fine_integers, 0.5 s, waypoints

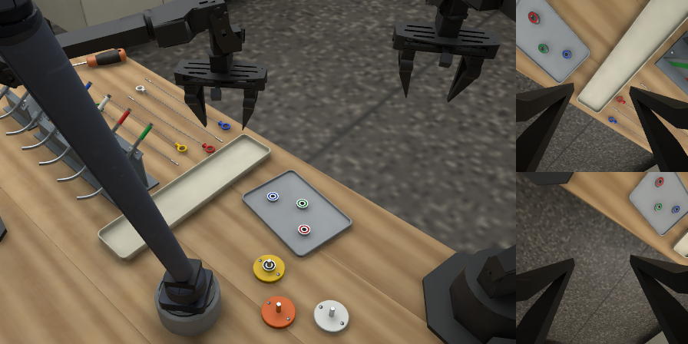R 314 -346 230, -1 3 -100, 1 100 3, 66. L 283 -8 156, -4 -2 -100, 1 100 -2, 66. Camera -386 -172 694, 71 11 -70, 15 -99 -1
31384,-34639,22998,-99,-31279,-508,6600,28257,-753,15646,-123,-30979,274,6600

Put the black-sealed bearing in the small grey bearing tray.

30121,-33272,22902,-161,-31058,-453,3800,27865,961,15583,-127,-30914,70,6600
